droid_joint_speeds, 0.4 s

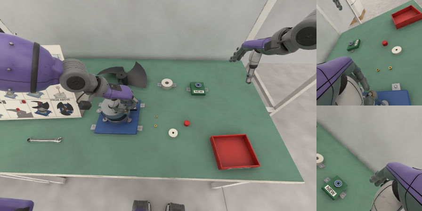R joints 101 66 -88 105 69 -56 33, 528 -266 209, 0 0 -100, 97 23 0, 96, tips 15 -12 123, 21 106 124, 4 106 125, -13 107 122. L joints 123 54 -139 117 87 -20 -3, 392 154 90, -7 3 -100, -49 87 6, 6, tips 18 -32 106, 18 -62 108, 6 -44 74, -10 -40 66. Torso joints 503. Base. Head 4 55. Camera 115 5 536, 57 4 -82, 8 -100 0

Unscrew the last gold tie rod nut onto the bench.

[0.01, 0.00, 0.00, -0.01, 0.01, 0.00, -0.01, 0.00, 0.000, 0.000, 0.000, 0.000, 0.000, 0.000, 0.000, 0.000, 0.000, 0.000, 0.000, 0.000, -0.64, 0.00, 0.91, -0.46, 1.03, -0.97, -2.06, 0.93, 0.000, 0.000, 0.000, 0.000, 0.000, 0.000, 0.000, 0.000, 0.000, 0.000, 0.000, 0.000, -0.002, 0.000, 0.000, 0.000, 0.00, 0.00]
